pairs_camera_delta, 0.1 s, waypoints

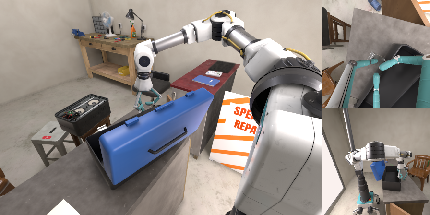R -96 15 844, -8 77 64, 64 53 -56, 9, tips 0 -1 200, 14 8 146, -13 8 146. Base. Camera 584, -1 -83 -55

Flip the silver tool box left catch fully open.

position x=+1 y=+7 z=+5 rotation rx=+0.1 ry=+0.4 rz=+0.1 thumb thumb_x=+0 thumb_y=+0 thumb_z=+0 index index_x=+0 index_y=+0 index_z=+0 middle middle_x=+0 middle_y=+0 middle_z=+0 | base forward=+0 left=+0 turn_left=+0.0
